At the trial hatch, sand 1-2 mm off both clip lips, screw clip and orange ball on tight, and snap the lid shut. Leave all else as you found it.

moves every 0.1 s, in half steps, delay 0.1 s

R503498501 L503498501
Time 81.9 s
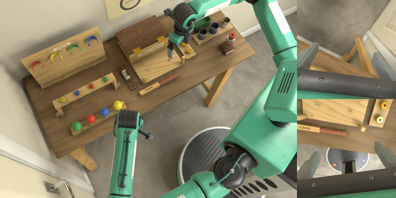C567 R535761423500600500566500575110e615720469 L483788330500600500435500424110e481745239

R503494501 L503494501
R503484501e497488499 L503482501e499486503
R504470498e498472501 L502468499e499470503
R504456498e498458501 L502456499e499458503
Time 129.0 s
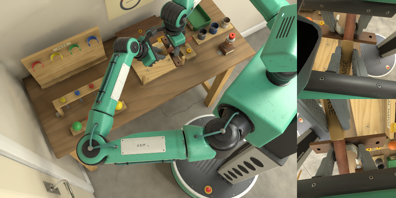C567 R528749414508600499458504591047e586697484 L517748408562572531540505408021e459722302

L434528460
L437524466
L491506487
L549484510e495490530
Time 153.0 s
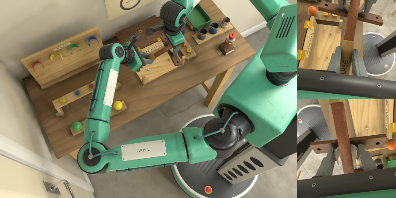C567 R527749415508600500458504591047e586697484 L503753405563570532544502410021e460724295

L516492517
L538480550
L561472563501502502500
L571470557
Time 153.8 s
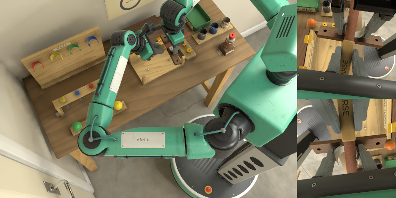C567 R527749416507600500458503591047e586697484 L512749413564571529539502408021e459723308

L450514486
L509492513
L557476535
L576468541
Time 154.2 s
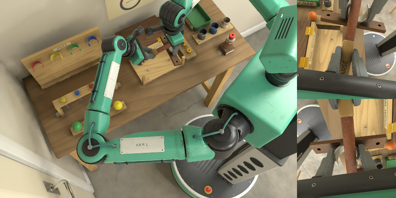C567 R527749415508600500459503591047e586697484 L507751411564571530539503408021e459724303

hold
L482502500
L436520482
L417526472
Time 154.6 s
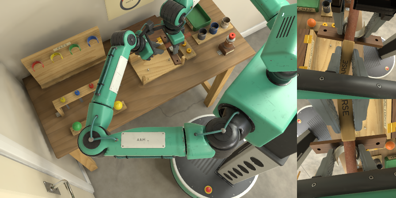C567 R527749416507600500458503591047e586697484 L512749413564571529540502408021e459723308

hold
L509492513e499492507
L557474535e497484538
L576468541e498480547
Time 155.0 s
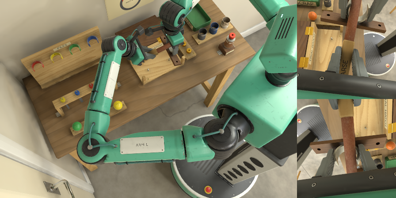C567 R527749415508600500459503591047e586697484 L507751411564571529539502408021e459725303

hold
L482500500
L435518480
L417526472
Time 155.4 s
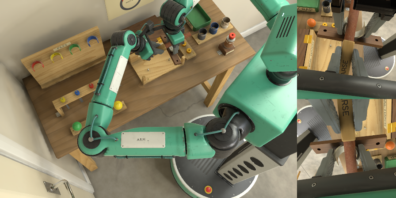C567 R527749416507600500458503591047e586697484 L512749413564571529539502408021e459723308

hold
L511492512
L557474535
L576468541
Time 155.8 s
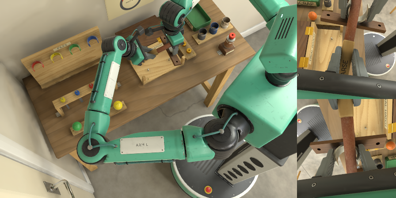C567 R527749415508600500459503591047e586697484 L507751411564571529539502408021e459725303

L544480527
L482500500
L435518480e502508461
L417526472e502506449
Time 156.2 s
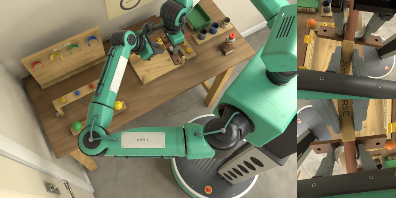C567 R527749416507600500458503591047e586697484 L512749413564571529540502408021e459723308

Le502504470
L509494513
L557476535
L576468541
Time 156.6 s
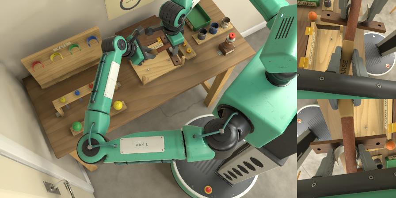C567 R527749415508600500459503591047e586697484 L507751411564571529539502408021e459724303

hold
L482500500
L435518480
L417526472
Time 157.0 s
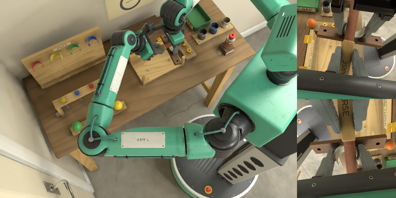C567 R527749416507600500458503591047e586697484 L512749413564571529540502408021e459723308

hold
L509492513e498488505
L557474535
L577468543
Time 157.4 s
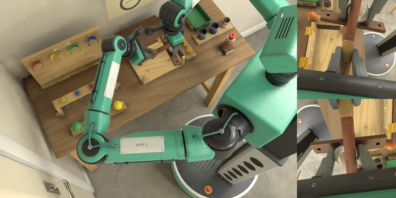C567 R527749415508600500459503591047e586697484 L507751411564571529539502408021e459724303

L544480527
L480502501
L435518480
L416526470
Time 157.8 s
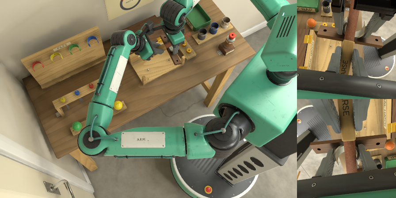C567 R527749416507600500458503591047e586697484 L510750412565570529539502408021e459724305

L449514484
L512492514
L557474535
L577466543e498480551
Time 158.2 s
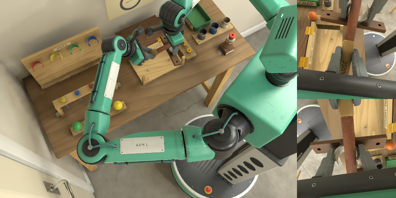C567 R527749415508600500459503591047e586697484 L507751411564571529539502408021e459725303

L544478527
L482502500
L435520480
L416526470
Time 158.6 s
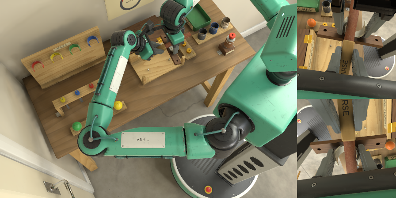C567 R527749416507600500458503591047e586697484 L512749413564571529539502408021e459723308

L450514486
L512492514
L557474535
L576466541e498480547
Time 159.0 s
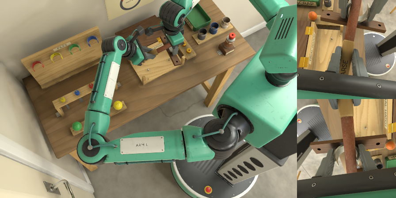C567 R527749415508600500459503591047e586697484 L507751411564571529539502408021e459725303

L544478527
L482502500
L436520482
L417526472
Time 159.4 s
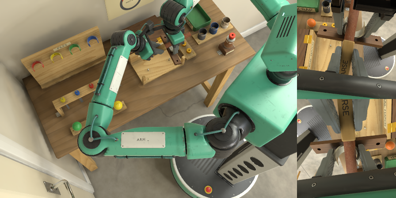C567 R527749416507600500458503591047e586697484 L512749413564571529539502408021e459723308

hold
L509492513
L557474535
L576468541e498480547
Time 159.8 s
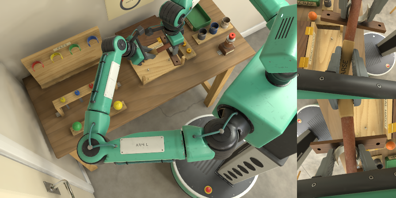C567 R527749415508600500459503591047e586697484 L507751411564571529539502408021e459725303

hold
L480502501
L435518480
L416526470
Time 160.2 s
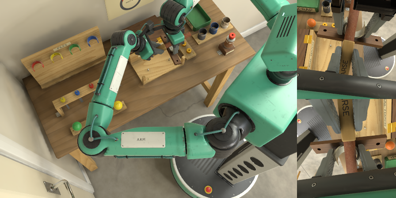C567 R527749416507600500458503591047e586697484 L512749413564571529539502408021e459723308

L449514484
L512492514
L557474535
L576468541
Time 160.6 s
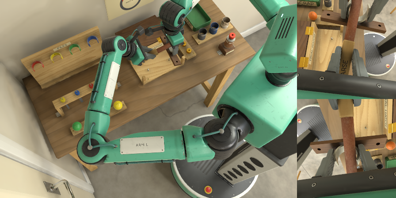C567 R527749415508600500459503591047e586697484 L507751411564571530540503408022e459725303

L544480527
L480500501e500498487
L438518472e502506452
L428526445e504512423
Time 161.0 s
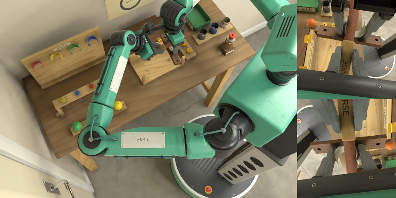C567 R527749416507600500458503591047e586697484 L512749413564571529539502408021e459723308

L448522448e506510429
L478510471
hold
L504498503
